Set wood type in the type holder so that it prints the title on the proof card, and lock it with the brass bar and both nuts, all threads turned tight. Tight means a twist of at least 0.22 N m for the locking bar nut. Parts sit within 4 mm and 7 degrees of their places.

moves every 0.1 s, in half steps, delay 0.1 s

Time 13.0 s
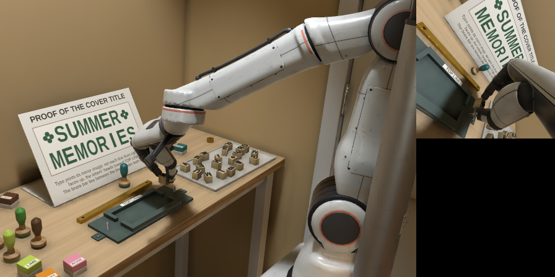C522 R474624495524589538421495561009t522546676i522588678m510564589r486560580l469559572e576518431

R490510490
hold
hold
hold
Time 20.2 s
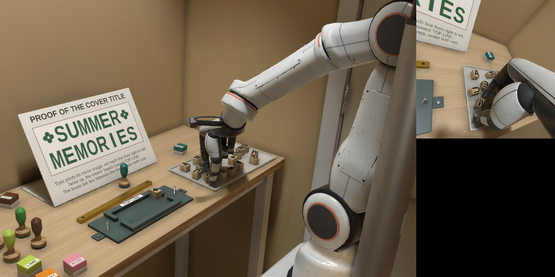C522 R507633523499600504470496595010t522544677i522589678m509561606r486557594l470555585e579519421

Rt500499500i500498500
Rt500502499i500497499m500500499r500500499
Rt500506498i501494498m500500496r500500496l500501497
Rt501511497i501492497m500499495l501501496
Rm500500495r500500496
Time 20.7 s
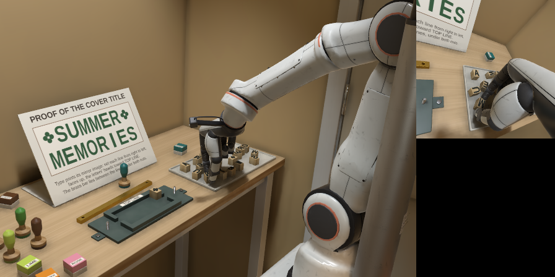C522 R507633523499600504470496595010t521544676i522587678m509562604r486557592l470556583e579519421

Ri501492498m500500495r500500496l501501496
Rm500500495r500500496
Rm500500496r500500496l501501497
R500498500m500500496r500501496l500501497
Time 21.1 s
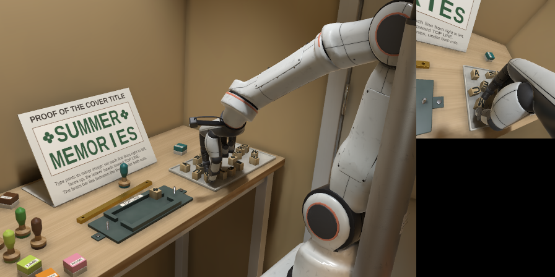C522 R507633523499600504470496595009t522545676i522587678m509562597r486557587l470557578e579519421

R500486500m500500496r499501496l500501497
R500474500m500500496r499501496l500501497
R501460498m500500496r499501497l500501497
R500456496498504499500
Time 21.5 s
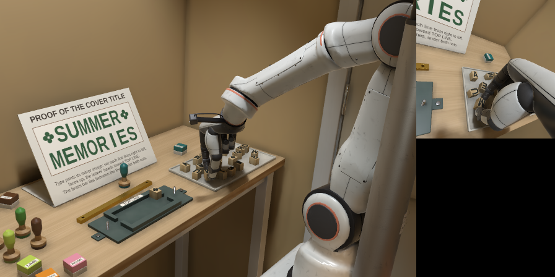C522 R507629523498600504470496595009t522545676i522587678m510562593r486557582l470558574e581520418

R493468489498518499500m500501497r500502498l500501498
R485486482498532499500
R478496474498548499500m499502499r500502499
R474500469498560499500
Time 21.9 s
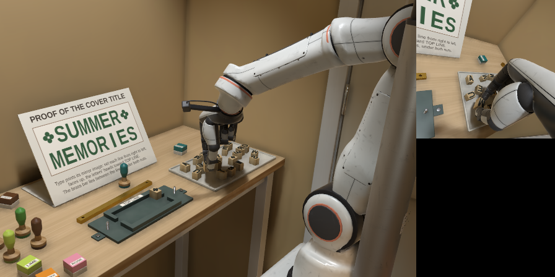C522 R505623520499600504488496599009t522545676i522587678m510563589r486559580l469559572e583519421

R472502464499570497500r499502499
R469504462499576497500
R465504457497580498500
R465504457497580498500
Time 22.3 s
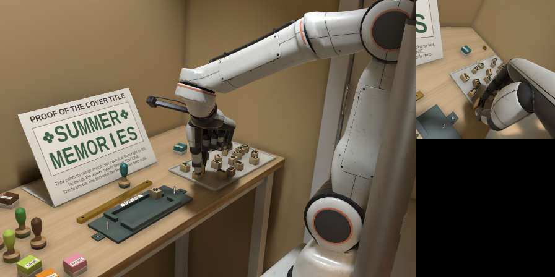C522 R499623512501600505542495591010t522545676i522587678m509564589r485561579l469559572e569518433

R466504458497578498500
R466504458495580497500
R468502459495580497500
R468502459497580498500
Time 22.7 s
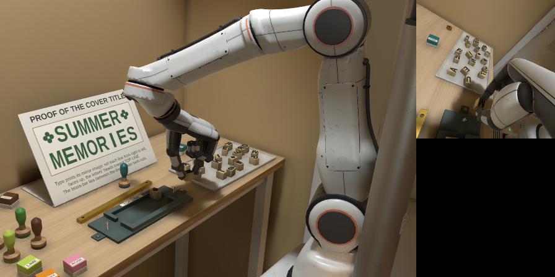C522 R491623502503600503586495550010t522545676i522587678m509564589r485561579l469559572e548521442

R468502459496580500500
R470504460496578500500
R472502461496580500500
R470502460497582501500
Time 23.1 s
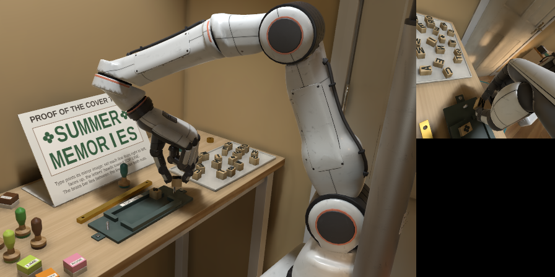C522 R485623494505600501600495499010t522545676i522587678m509564589r485561579l469559572e537525448

R474502465497572501500
R480504470497560501500
R488504481496540502500
R494506490496520502500
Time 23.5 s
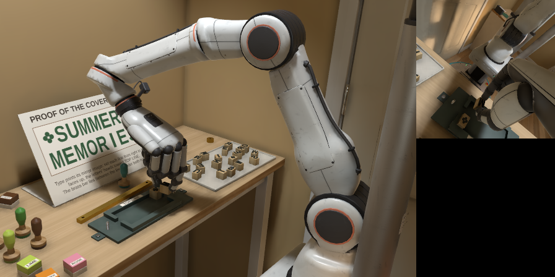C522 R478624486505600498583495445010t522545676i522587678m509564589r485561579l469559572e531529454

R500506496499508502500
R503502499
R502498501499500502500
hold
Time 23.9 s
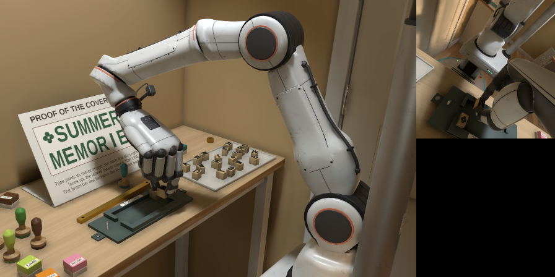C522 R478625485504600498580495440010t522545676i522587678m509564589r485561579l469559572e531529454

hold
R503502499500502500500
R500504500
R497508501503502499500
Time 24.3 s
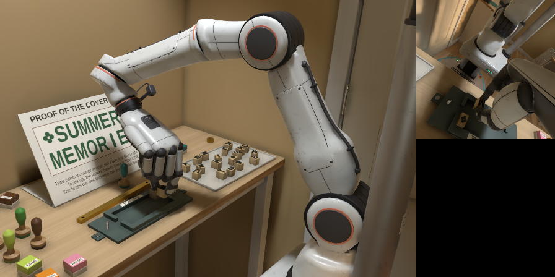C522 R478625485504600497579495439010t522545676i522587678m509564589r485561579l469559572e531530454

R498514499
R501518498
R503516499
R502510501
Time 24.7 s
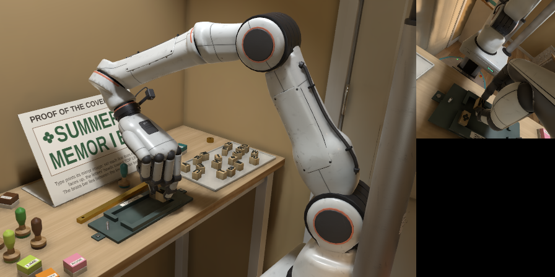C522 R477629485505600498579495439010t522545676i522587678m509564589r485561579l469559572e529531455

R502506501
R504504500
R505504499
R504502498
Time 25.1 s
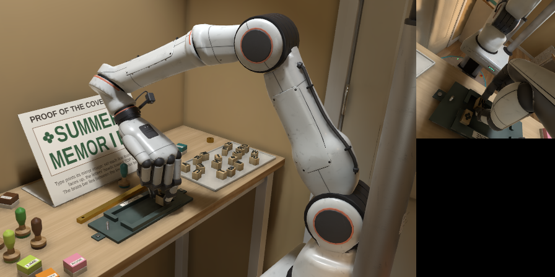C522 R477631485505600498579495439010t522545676i522587678m509564589r485561579l469559572e529531455

R503500499t501508499
Rt500503499i500496499
Rt500499500i500501500
hold
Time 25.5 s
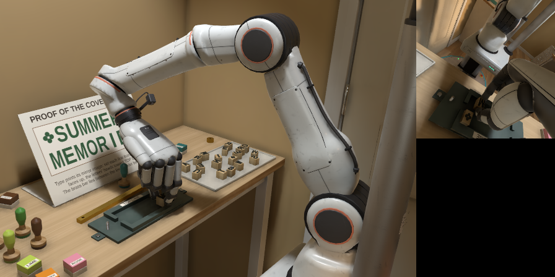C522 R477631485504600498579496439010t522545676i522587678m509564589r485561579l469559572e529531455

Rt500499500i500502500
Rt500498500i499502500
hold
Ri499502500m500499502r500499501l500499501
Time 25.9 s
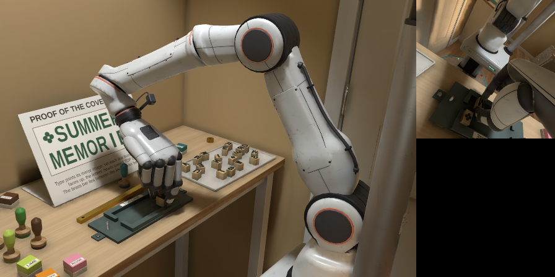C522 R477631485504600498579496439014t521542676i522590678m509564589r485561579l469559572e529531455

Rt500499500i500502500m500497505r500498506l501498505
Rt500499500i500502500m500496508r501498505l500498504
Rm500499510r501498509l501498508
Rr501500506l500499505
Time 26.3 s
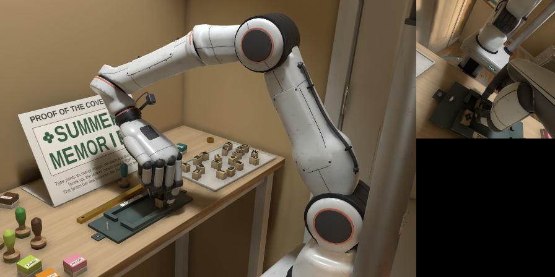C522 R477631485504600498579496439015t521541676i521593678m509560596r486559585l469557576e529531455

Rm500501504r499500505l501500504
Rm500500503r499500503l501500502
Rm500500503r499500503l501500502
Rm500500503r500499502l500500502
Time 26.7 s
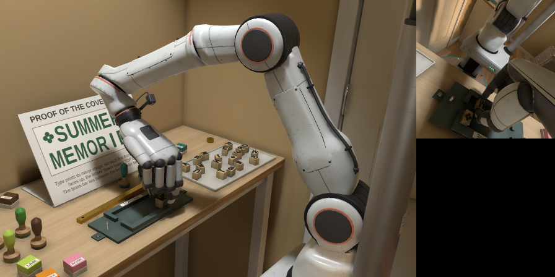C522 R477631485504600498579496439015t521541676i522594678m509561603r486558592l470556583e529531455

Rm500501503r500499502l500499502
hold
R503498499l501499501
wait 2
R503488499
R503478499
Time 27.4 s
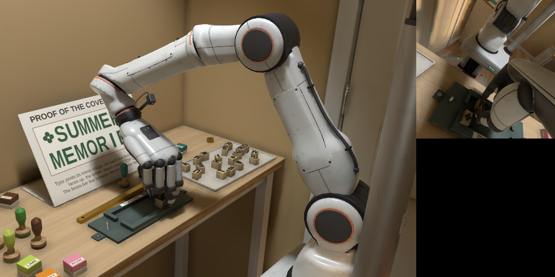C522 R477631485504600498579495439016t521541676i522593678m509561605r486557594l470555584e529530455

R503468499
R503466502t500496501i500503500
R508474514500504500500t500491501i500508500
R515490530500508500500t500492500
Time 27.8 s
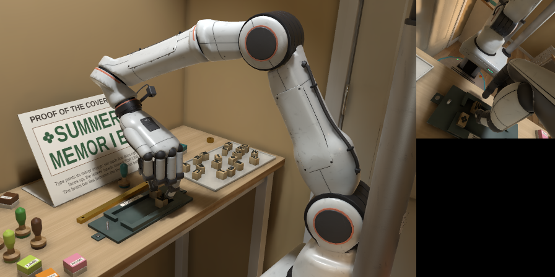C522 R478624485504600498579496438018t521539677i522595678m509562605r486557594l470555584e531529454

R525498553498514499500
R535500573498518499500
R540500587500520500500
R542500593502522501500
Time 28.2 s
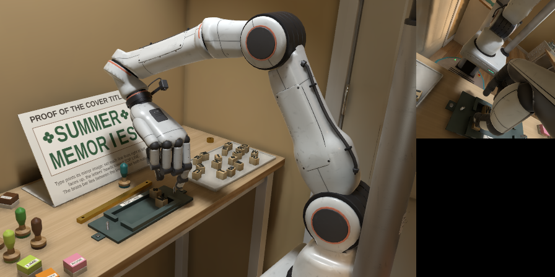C522 R483624498504600497571495430028t521532676i522601678m509562605r486557594l470555584e533531461

R544498596502524501500
R547498596500524500500
R543500594500522500500
R541502590502520501500
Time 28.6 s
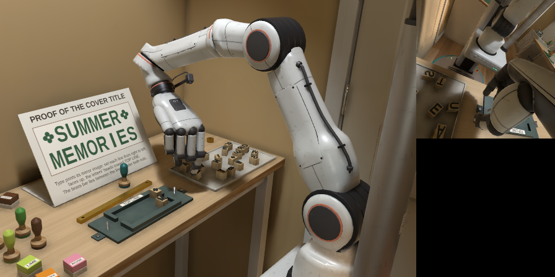C522 R493624519503600495557494418028t521532676i522601678m509562605r486557594l470555584e534536473

R535506573503518499500
R529512558503514499500
R515516534
R506512513503502499500
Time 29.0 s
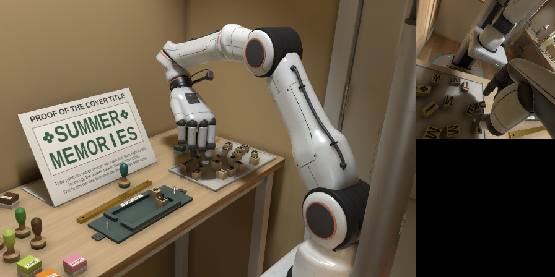C522 R500626534502600495546494411028t521532676i522601678m509562605r486557594l470555584e535541482

R501506503
hold
R501498498502500501500
hold
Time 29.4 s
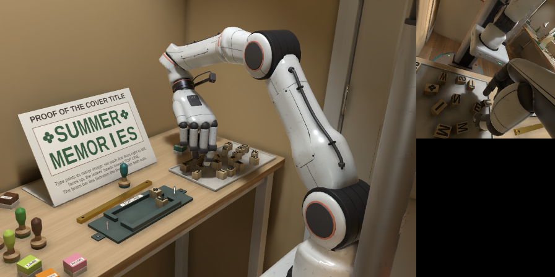C522 R500628535502600495546495411028t521532676i522601678m509562605r486557594l470555584e535541482

hold
R500500504500504500500t500503500i499497500
R500502509500506500500t500506500i499494500
R500506509500506500500i500494500
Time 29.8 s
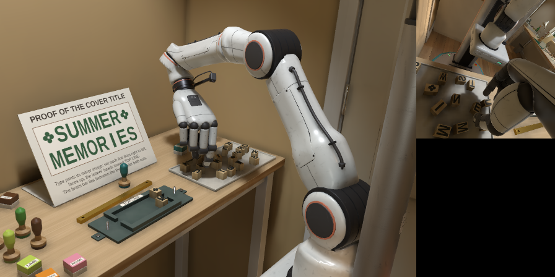C522 R500628536502600496544495410026t521533676i521600678m509562605r486557594l470555584e535542483

R500508504t500504500i500494500
R502512501t500503500
R501516498i500495499m500500499r500500499
R501516498502500501500t500501500i500498499m499500500r501500500
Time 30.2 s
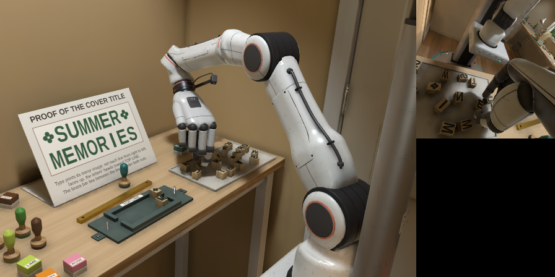C522 R500630537502600495542495409018t521539676i521594678m509561605r486557594l470555584e535543484

R501512498t500501500i500497500r501500500
R502504497t501504499i501494499m500500498r500500498l500501498
R503500495t500501500i500501500m500500501r499500500l500500501
Rt500504499i500497499m500501500r499500499l501500500
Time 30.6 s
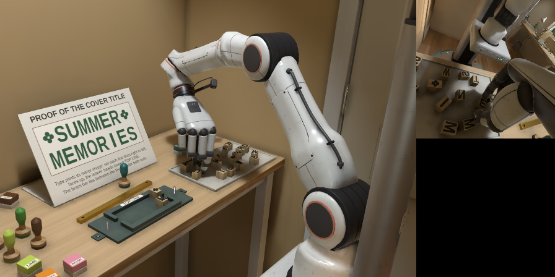C522 R500633537502600496542496409013t522541676i522589678m509561604r486557593l470556583e535543484

Rt500500501i499502501m500501502r500500501l500500501
Rt500501500i500499500
Rt500504499i500495499m500500497r500500498l500500498
Rt500504500i500496500m500500501r500500501l501500500
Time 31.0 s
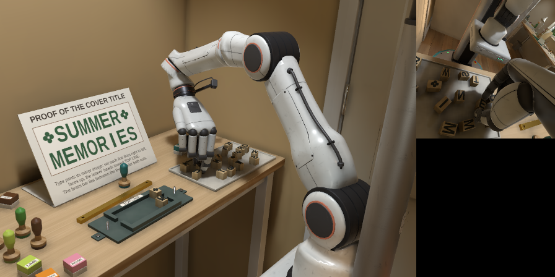C522 R500633537502600496542496409011t522543676i522589678m509562605r486557593l469556584e535543484

Rt500500501i500500501m500500501
Rt500501500i500499500m500500501r500500501
Rt501506498i501495498m500500496r500501497l500501497
Rt501509497i501492497r500500496l501500496
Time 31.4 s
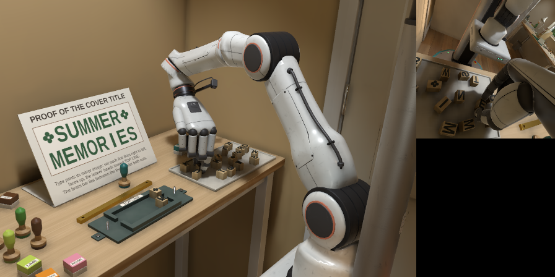C522 R500633537502600496542496409011t522543677i522588678m509562605r486557594l470556584e535543484

Rm500500495r500500496l501501496
Rt500509498i501492498m500500495r500500496l501501496
Rr500500496
Rm500500496r500501496l500501497
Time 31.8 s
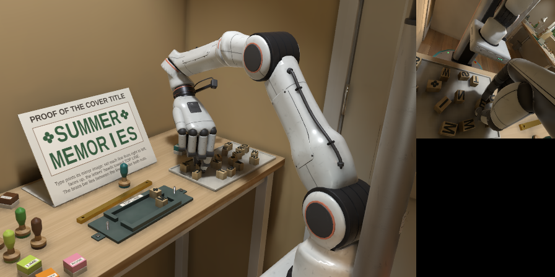C522 R500633537502600496542496409009t521545676i522588678m509562598r486557587l470557578e535543484

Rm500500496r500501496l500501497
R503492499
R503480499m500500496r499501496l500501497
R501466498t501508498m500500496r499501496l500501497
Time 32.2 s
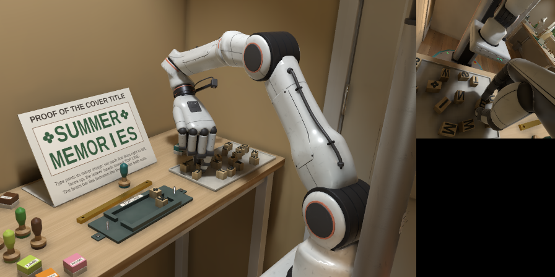C522 R500631537502600496542496409009t521545676i522588678m510563594r486558583l470558575e535542483

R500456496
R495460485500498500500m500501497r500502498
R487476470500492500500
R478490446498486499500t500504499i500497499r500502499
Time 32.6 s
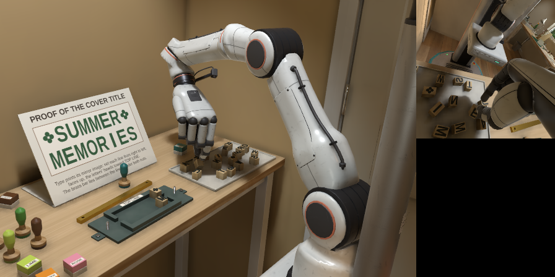C522 R499624535501600496543496410000t522552674i523581676m510563590r486560580l469559573e536540482

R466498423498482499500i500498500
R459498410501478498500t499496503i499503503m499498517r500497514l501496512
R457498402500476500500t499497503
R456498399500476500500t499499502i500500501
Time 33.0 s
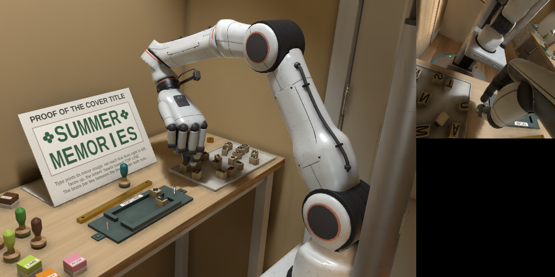C522 R491623518502600497557496418000t522551676i523582678m509561598r486558587l470556579e534535472

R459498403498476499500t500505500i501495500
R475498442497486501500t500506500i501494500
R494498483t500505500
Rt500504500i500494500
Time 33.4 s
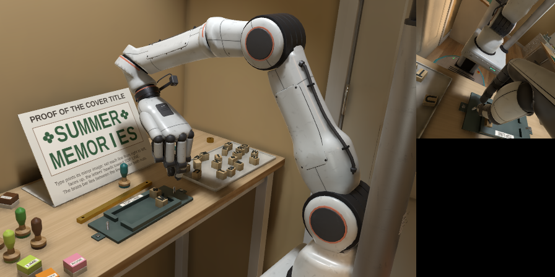C522 R484623502503600498567496426000t522556677i523578679m509561606r486557594l470555585e533531462

R503498499500500500500t500502500i500497500
Rt500497500i500501500
R503498499t500487501i499510500
R509498512500494500500t500482500i498521500
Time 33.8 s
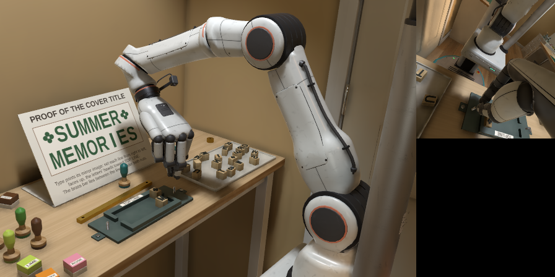C522 R484623502503600498567496426000t521552677i523576679m509561606r486557594l470555585e533531462

R520498525500484500500t500479499i498523499
R538500547500470500500t500486499i499518499
R553500569500458500500
R563500584500450500500
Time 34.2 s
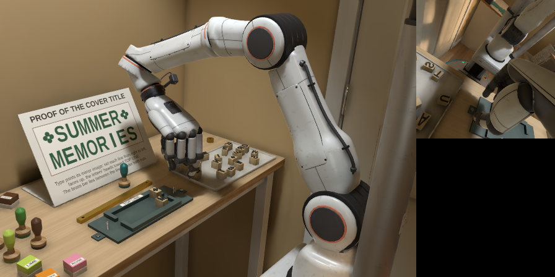C522 R490623510503600498579496439026t521533676i522599678m509562606r486557594l470555585e533531463

R567498589503446499500
R569498592503442499500
R569498592504442498500
R569498592504444498500
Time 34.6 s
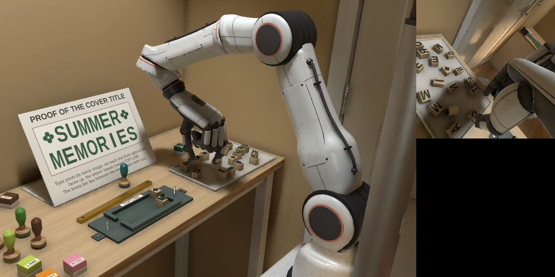C522 R506623532503600498598497482029t521531677i522601678m509562606r486557594l470555585e539529463

R569496592504444498500
R569496590505442499500
R569498590505442499500
R562502581504450500500
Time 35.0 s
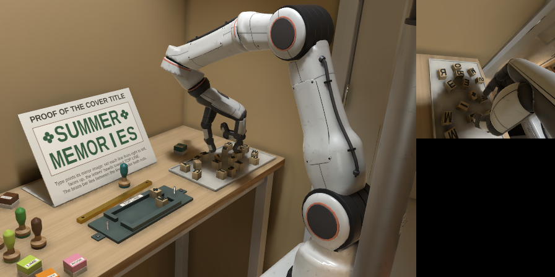C522 R519623550504600500598496521029t521531677i522601678m509562606r486557594l470555585e545526462

R549510567504460500500
R534514545505472499500
R516516521505486499500
R508512507504494500500
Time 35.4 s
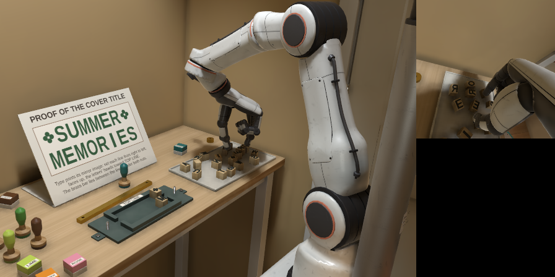C522 R529626563504600500589496546029t521532677i522601678m509562606r486557594l470555585e550525461

hold
R501498498
hold
Rt500502500i500498500
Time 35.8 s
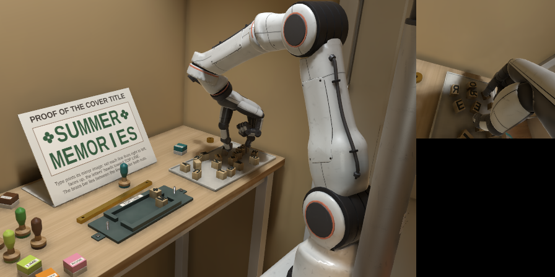C522 R529627563504600502588496547029t521532677i522601678m509562606r486557594l470555585e551524461

R500502500t500506500i500495500
R500508500501504498500
R500516500t500505500i499494500
R500522500500502500500t500504500i499495500
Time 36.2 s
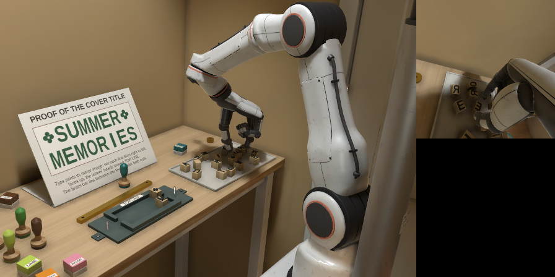C522 R529629563504600502589495545020t521537677i522597678m509561606r486557594l470555585e550525462

R500520500t500502499i500496499m500500499
R500514500t500499500i500498500m500501500
Rt500499500i500499500
R499502497t500503500i500496499m500500499r500500499l500500499
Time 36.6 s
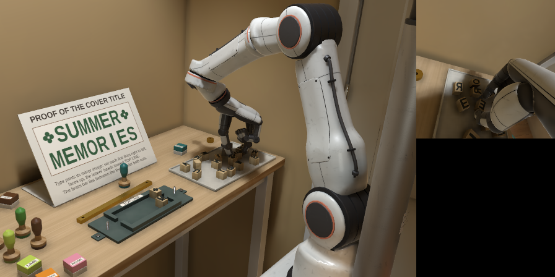C522 R529633564504600502589495545018t521538676i522593678m509562605r486557594l470555585e549526464

Rt500499501i500498500m500500501r500500501l500501500
Rt500504500i500495500m500500501
Rt500504500m500500501r500500501l500500501
Rt500506500i500495500
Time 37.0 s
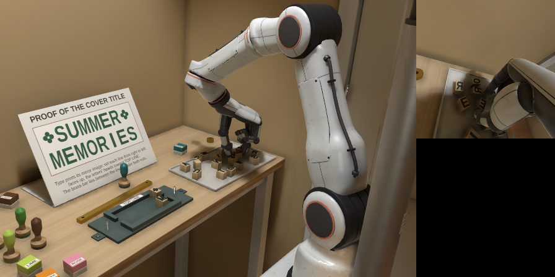C522 R528633563504600502589495545013t522542677i522589678m509562606r486557594l470556585e549526464

Rt500504500i501495500
Rt500501499i500498499
R501498498t500504498i501494498m500500498r500500498l501500498
Rt501508497i501491497m500499495r500500496l501501496
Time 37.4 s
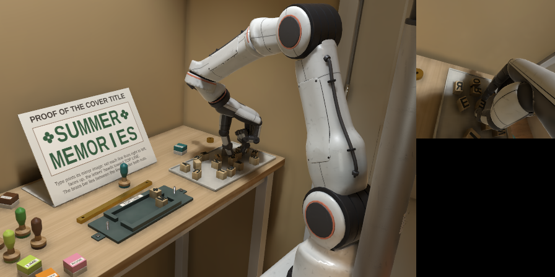C522 R528633563504600502589495545011t522543676i522587678m509562606r486557594l470555585e549526464

Rt501510498r500500496
Rm500500495r500500496l501501496
Rm500500495r500500496l501501496
Rr500500496
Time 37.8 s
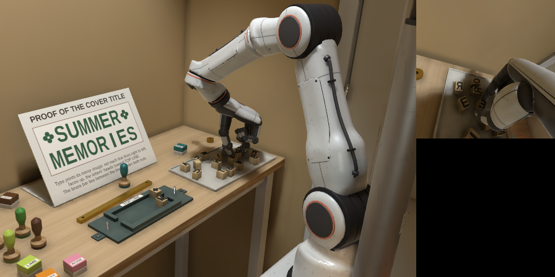C522 R528633563504600502589495545009t522544676i522586678m509562600r486557589l470556580e549526464

Rm500500496r500501496l500501497
Rm500500496r500501496l500501497
R501490498
R501478498m500500496r499501496l500501497
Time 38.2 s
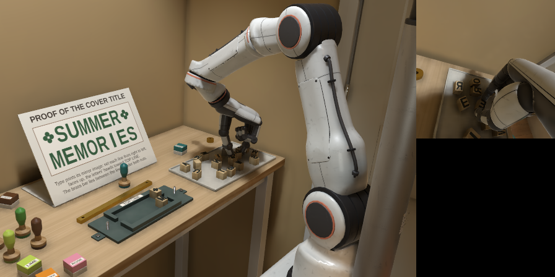C522 R528632563504600502589495545009t522544676i522586678m509562594r486558584l470558575e549526463

R501464498
R500454496m500501496r499501497l500501498
R491462483500490500500
R481480469500478500500m500502498r500502498
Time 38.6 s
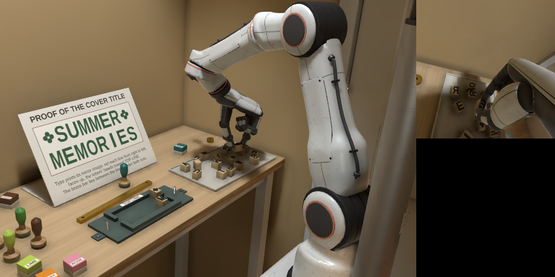C522 R528624562504600502588495548010t522544676i522586678m509563590r486559580l469559573e551524460

R467492444500464500500
R455496426500450500500
R447498415502440501500
R444498408502436501500
